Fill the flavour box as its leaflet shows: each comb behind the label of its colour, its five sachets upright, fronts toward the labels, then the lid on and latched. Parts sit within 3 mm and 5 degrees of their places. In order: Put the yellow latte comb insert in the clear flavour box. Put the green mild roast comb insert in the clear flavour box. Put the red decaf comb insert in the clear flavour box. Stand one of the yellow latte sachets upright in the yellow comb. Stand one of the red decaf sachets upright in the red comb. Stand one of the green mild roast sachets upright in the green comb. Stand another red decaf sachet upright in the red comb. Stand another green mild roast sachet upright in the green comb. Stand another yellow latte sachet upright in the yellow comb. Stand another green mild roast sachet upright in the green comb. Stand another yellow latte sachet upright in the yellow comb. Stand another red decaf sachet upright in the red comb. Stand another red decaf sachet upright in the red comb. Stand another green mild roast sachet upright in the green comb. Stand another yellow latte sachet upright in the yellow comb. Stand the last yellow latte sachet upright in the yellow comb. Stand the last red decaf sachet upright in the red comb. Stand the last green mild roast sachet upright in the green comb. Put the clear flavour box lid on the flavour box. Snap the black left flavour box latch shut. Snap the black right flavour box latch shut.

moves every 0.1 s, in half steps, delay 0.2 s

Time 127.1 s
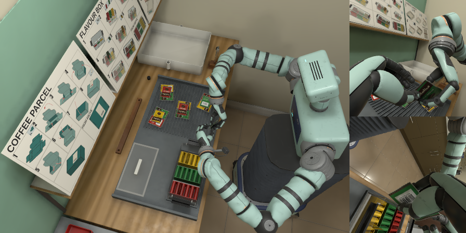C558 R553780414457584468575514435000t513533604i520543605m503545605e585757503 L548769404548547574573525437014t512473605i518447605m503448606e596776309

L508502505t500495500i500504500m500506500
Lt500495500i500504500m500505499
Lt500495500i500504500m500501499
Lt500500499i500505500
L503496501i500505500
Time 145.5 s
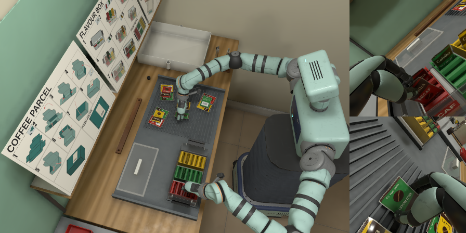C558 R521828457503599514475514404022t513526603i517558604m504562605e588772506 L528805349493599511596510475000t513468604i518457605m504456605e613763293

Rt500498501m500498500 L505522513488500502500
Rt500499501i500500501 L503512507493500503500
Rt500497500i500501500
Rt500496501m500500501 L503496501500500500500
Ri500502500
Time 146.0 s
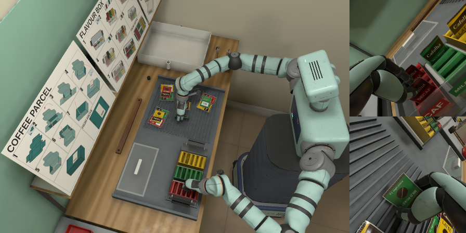C558 R521828456504599515475516404019t513526603i517556605m504559604e587772505 L528811351490599500596510474000t513468604i518457605m504456605e611766295

Rt500493501i501505501m500502501
Rt500501501i500500501m500498501 Lt500494499i500504499m500503499
R503496501494500502500t500504500i500497500m500495500 Lt500498500i500501500m500501500
R503494503489500504500t500505500i500495500 Lt500501500i500499500m500499500
R503494503486500503500t500505500i500495500m500494500 Lm500499500
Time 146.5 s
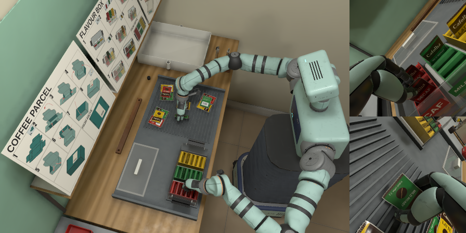C558 R521828456504599515475516404026t513520604i518560605m503560605e587772505 L528811351490600500596510474000t513468604i518456605m504456605e611766295

R503492503486500503500t500504500i500496500m500495500 Lt500502499i500498499m500498499
R503492503486500503500i500495500m500495500 Lt500502500i500497500m500497500
R503494503486500503500t500504500i500495500m500494500 L503496501t500503500i500497500
Rt500504500i500495500m500495500 L503486501t500502500i500496500m500496500
Rt499504500i500495500m500495500 L503472501t501500500i500497500
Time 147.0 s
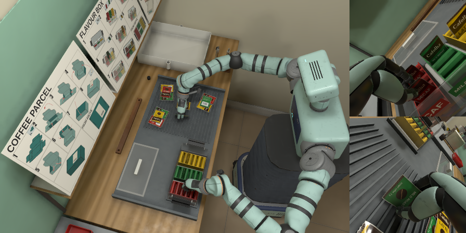C558 R521827456501600502475503403011t513528604i518552605m503551605e590775510 L528811351490600500596510474005t513471604i518454605m504454605e611766295

Rt499504500i500494500m500494500 L503458501t500499500
Rt500504500i500494500 L503448501
Rt500502500m500498500 L503440501
Rt501507498i500496498m500499499 L503442501
R503496501t501513495i499493496m500497497 L503462501
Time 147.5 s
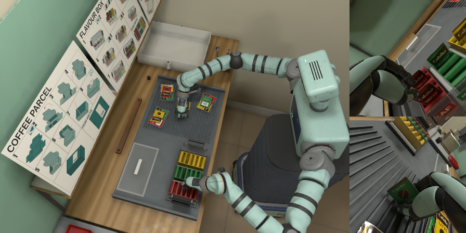C558 R521827456500600500475500403001t513531605i518546606m503544606e590775510 L529803351490599500596510474009t513472604i518451605m504450605e611762295

Rt502517492i499491495m501495496
Rt502516493
Rt502516494i499489496m501493497
R504490500501500502500 L501494508501498497500t500503500i500497500m500497500
R508456493512500508500t502515494 L497482544505488485500t500507500i500493500m500493500
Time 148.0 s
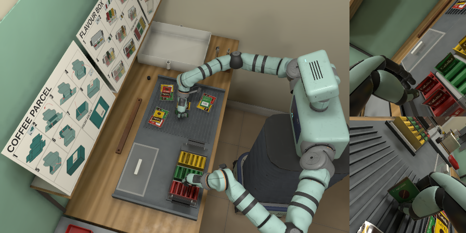C558 R521827456500600500475500403000t513534604i518545605m504544605e590775510 L529796351490600500596510474008t513471604i518450605m504450605e610758295

R513424484525498516500 L494470581508476471500
R521426475539496524500 L494466598511472466500
R527444469548496531500 L495466600511470466500
R527454464554494535500 L494464598510470464500
R529458464556494537500 L495464600512470463500
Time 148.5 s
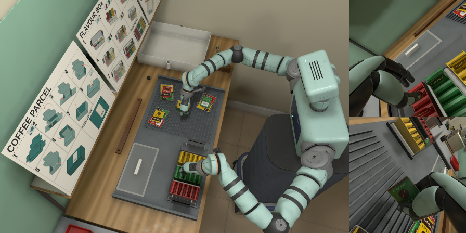C558 R523815453488598518476515404000t513534604i517544606m504544605e590765512 L528791366508599506599493489021t512477604i518444605m504444605e597758305

R527460464556494537500 L495466600513470465500
R527462464556496535500 L496466598511470466500
R527464464556496535500 L496466598511470466500
R527464464558496536500 L496466598511470466500
R526464467558496536500 L495468596511470466500
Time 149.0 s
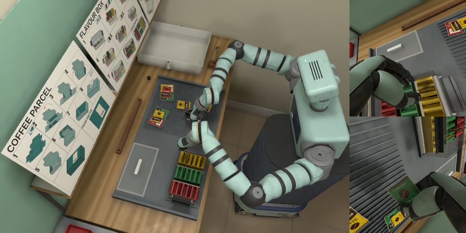C558 R529803445457567561468552421000t513534604i517544606m504544605e584750502 L527782393537590523590459514022t513478604i518443605m504443605e580748330

R526464467556494535500 L500474592511472468500
R526466467556494535500 L512494579509480478500
R524468472553496534500 L522514560506488487500
R516480481535498519500 L518512532504492494500
R507492491513500506500
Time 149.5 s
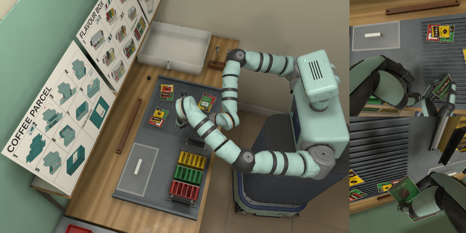C558 R534792437440510579450572453000t513534604i517545606m504544605e581741478 L527776419554573542568432529022t513478604i518443605m504443605e574742358

hold
L503498501
Rt500515494i500489495
hold
hold
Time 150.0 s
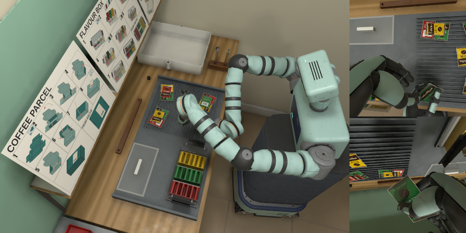C558 R536789434439492579443574464000t513534604i517545606m504544605e582739470 L529778423555570545565430530022t513478604i518443605m504443605e574743359

L504498499
L504498499
hold
hold
L508502505500504504500t500495500i500505500m500505500
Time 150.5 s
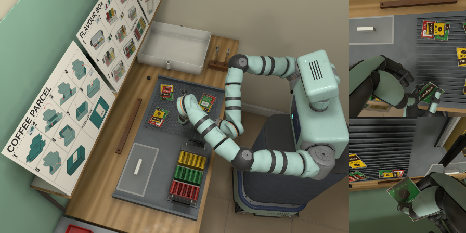C558 R536789434439492579443574464000t513534604i518544605m504544605e582739470 L529778423555570545565430530022t513478604i518443605m504443605e574743359

L512510510500508506500
L518516513500506504500i500505500
L521518516t500496500i500506500m500505500
L518514513t500497500i500505500m500505500
L511508507t500497500i500506500m500505500
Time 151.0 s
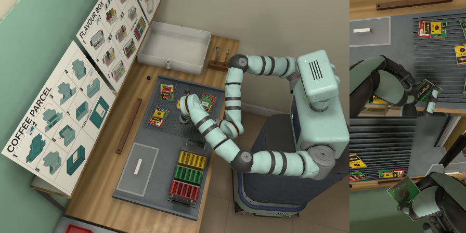C558 R536790434439492579443574464000t513534604i518544605m504544605e582739470 L531781425554572543568432528013t513474604i518448605m504448605e574745358

Lt500497500i500506500m500505500
L504498500t500496500i500506500m500505500
Lm500505500
Lt500496500i499502499
Lt500498499i499504498m500500499
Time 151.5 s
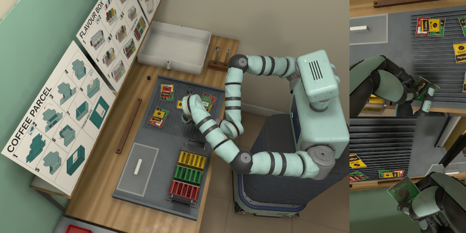C558 R536790434439492579443574464000t513534604i518544605m504544605e582739470 L533783427554572543568432528002t513469604i518455606m504455605e574746357

Lt501493498i499506498m500501499
Rt501512496i499492497m500496498 Lt501491497i499506498
R503496501t500504499i500497499m500499500 Lm500502499
Rt500499500i500501500m500501500 L503496501t501492497
R503494501t500499500i500501500m500502500 L503494501i500505498
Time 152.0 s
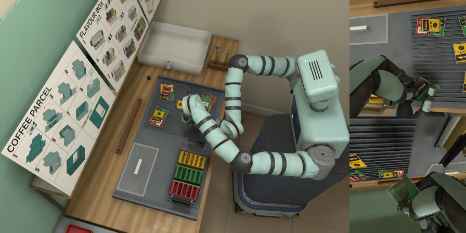C558 R536789434439492579443574464000t513533604i518544605m504543605e582739470 L533783427554572543568432528000t513469605i517458606m504457605e574746357

Rt500499500i500502500m500502500 Lm500501499
R503494501t500498500i500503500m500503500 L504494499
R504496500t500495500i500507500m500507500 L502494499
R508500504t500488499i500511500m500512500 L499488496i500502499
R512506508t500483499i499515500m500513500 L493480492
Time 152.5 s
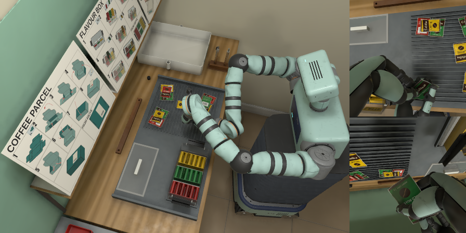C558 R536789434439492579443574464004t513530605i519547606m504547606e582739471 L533783427554572543568432528000t512470604i518459605m504457604e574746357

R523518515497502499500t500482500i499517500m500514500 L480464482
R527532522494502496500t499483500i499518500m499516500 L473450467500502504500
R511532536477504483500m499514500 L483452438500514517500
R488524547456508469500 L501460410498524529500
R475520552445508463500t500498500 L510466396496530536500
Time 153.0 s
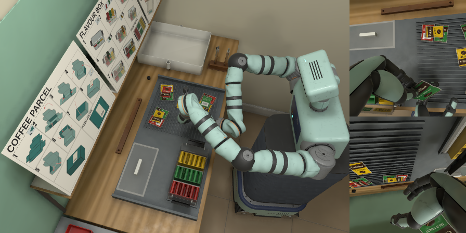C558 R540795438439498580446574461047t513509605i518570606m504567606e582740472 L528775421553574542571434526000t512470604i518459605m504456605e574742358

R471518554444508463500 L515470392495534538500
R470516556445508463500 L517478391496534540500
R470518556445508461500 L519492390496536542500
R468520557445508461500 L518518395495536543500
R467518559444508463500 L517542402495536543500
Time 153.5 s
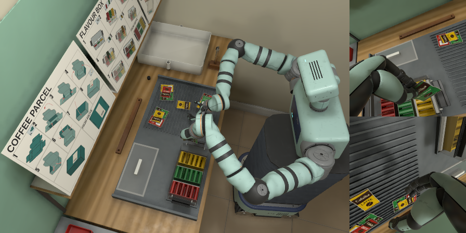C558 R533803452455555571465562430056t512505605i517574606m503573605e585746501 L530768391533591527594465503000t512470604i518459605m504456605e582742328

R467520559444508463500 L513562416495534538500e567570417
R467522559444508463500 L513574431496530534500
R467524559446508465500 L508574459497518520500
R471530554452508469500 L504570483498508507500
R481546539464506477500 L503566497
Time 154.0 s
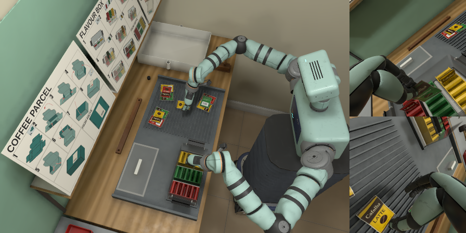C558 R525811466487594532476529407056t512505605i517574606m503573605e592756518 L532784368504599517597500475000t512470604i518459605m504456605e600758302

R489556523478504487500 L503560501
R497536510 L503536501
hold
hold
L504496500
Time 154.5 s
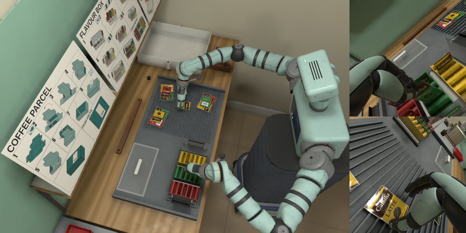C558 R521822473503600509475510404056t512505605i517574606m503573605e592768516 L532799367504599516596501473000t512470604i518459605m504456605e604766300

R502500499 L503498501500498500500
R502508499 L500498500502488499500
R504516499 L499498498501478497500
R504518499 L501498497500474496500t503491497i500501500m500503499
R503516501 L502500499502476495500
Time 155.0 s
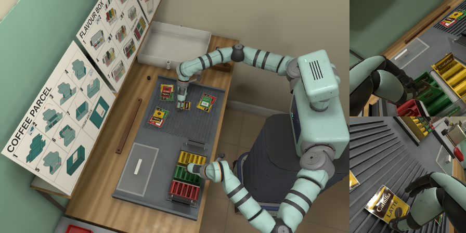C558 R522823473503599510475510404056t512505605i517574606m503573605e592769516 L532799367503598517598500479000t512470604i518459605m504456605e604766300

R504512505 L503502501501486497500
R505508509 L503506501
R505504507 L502510499i499504499
R503500503 L502512499
L502508499496500501500
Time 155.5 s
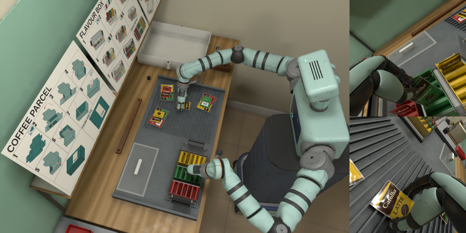C558 R522828474503599510475510404056t512505605i517574606m503574605e593771516 L532800367503598518600498492000t513468604i518457606m503457605e603765300

Rm501500500 L501504497494500502500
L502500499t499493498i499506498
hold
hold
R503496497t500503500i500498500m500497500
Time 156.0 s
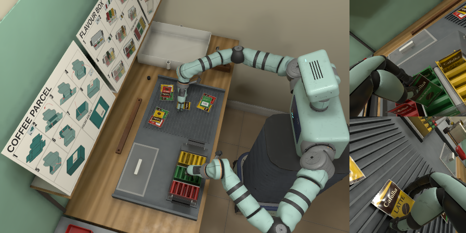C558 R522828474503599510475510404056t512505605i517574606m503574605e593771516 L532802366503599516600499492000t515467604i518456606m503457605e603766301

R502496495t500508500i500493500m500492500
R502496493503498501500t500512500i500489500m500488500
R502496493t500511500i500489500m500489500 Lt498493498
R502496493504500499500t500503500i500499500m500498500
R500498494t501509499i500495499m501497499
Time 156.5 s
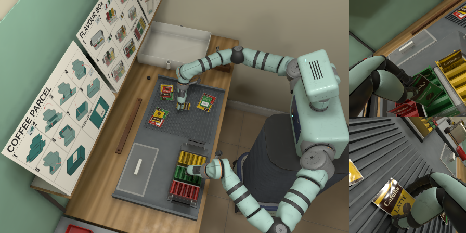C558 R522828473502599511475511404041t512513605i517566606m503566606e592771515 L532802366503599516600499492000t514468604i517456606m503457605e603766301

R500498494504500499500t501506499i500498499
R502498493t501507499i500496499m501497499
R502498493504500500500t500505499i500496500m500497500
R502496493504500500500
R502496495502500499500t500504499m500498500
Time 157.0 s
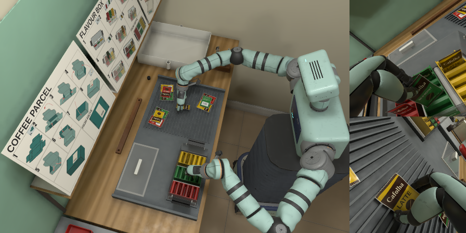C558 R521828471504599514475514404028t513520604i517561605m504561605e591771513 L532802366503599516600499492000t513468604i517456606m503457605e603766301

Rt500504500i500497500m500498500
Rt500501500i500499500
hold
Rt500501500i500499500m500499500 Lt498493498i500506498
R503494501494500502500t500503500i500498500m500498500
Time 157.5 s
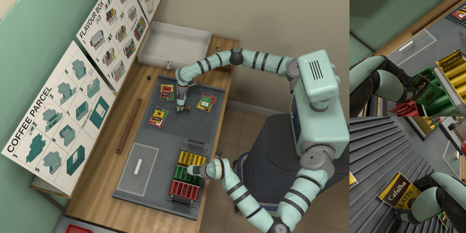C558 R521828471504599515475516404021t513524604i517557605m503558605e590770512 L532802366503599516600499492000t513468604i517456606m503457605e603766301

R503492503489500504500
R503492503486500503500t500504500i500497500m500498500
R503494501486500503500t500504499i500497499m500497500
R503494501486500503500t499498501i500499500m500499500
R503492501486500503500t499501501i500496500m500496500e505504507
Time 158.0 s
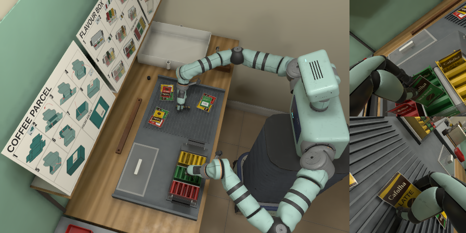C558 R521827471501600506475507403014t513528603i517554605m503555605e592772514 L532802366503599516600499492000t512469604i518457606m503457605e603766301

R503496503i500498501m500496501
Rt500503501i500497501
Rt500504500i500496500m500496500
Rt500505500i500494500m500494500
Rt500505500i500494500m500494500
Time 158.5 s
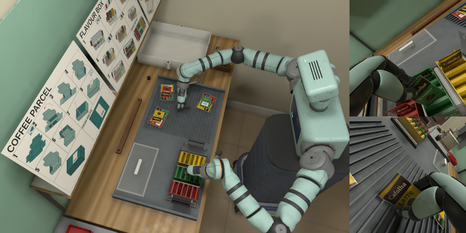C558 R521826471500600500475500403010t512529605i517551606m503551606e593772516 L532802366503599516600499492000t512469604i518457606m503457605e603767301

Rt500505500i500494500m500495500 L502496499
Rt500502500m500499500
Rt501505498i500496498m500499499 L503498501
Rt501508496i500496497m500498498 L503498501
hold
